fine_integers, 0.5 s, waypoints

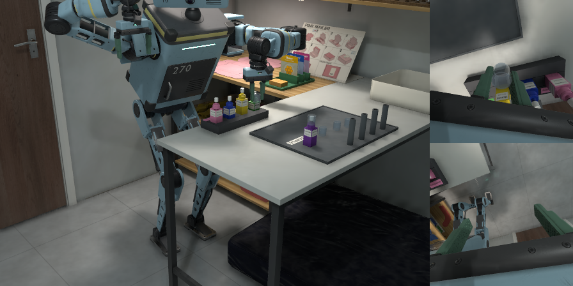R 268 -360 339, 0 0 -100, 0 -100 0, 110. L 479 72 139, 1 0 -100, -39 -92 0, 29. Base. Camera 1872 -1173 736, -74 55 -40, 59 80 0
26836,-35982,33854,-31406,15,-31,11000,47919,7245,13902,-30803,6173,-82,2923,0,0,0

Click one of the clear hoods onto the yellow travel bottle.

26827,-35987,33841,-31418,19,-20,11000,38001,8418,19576,-30731,6493,40,2079,5,33,-1
